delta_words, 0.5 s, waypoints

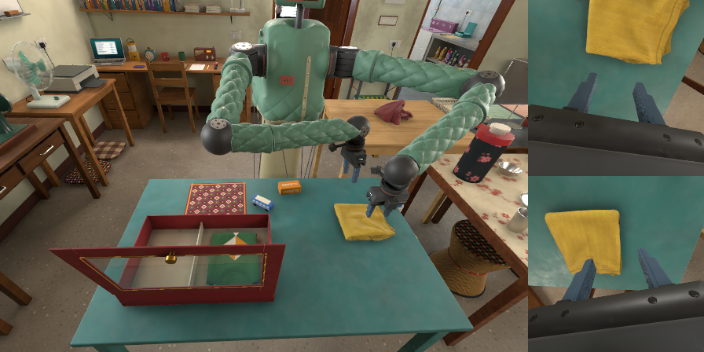R 373 633 797, 9 99 -10, -21 12 97, 62. L 416 636 592, 4 99 12, 100 -4 5, 53. Base. Camera 813, 2 63 78, 100 -3 0

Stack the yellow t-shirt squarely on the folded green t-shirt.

R left 6 down 8 away 3 cw 22 tipright 3 close 8 L left 11 down 8 near 3 tipaway 0 close 2 B500500500
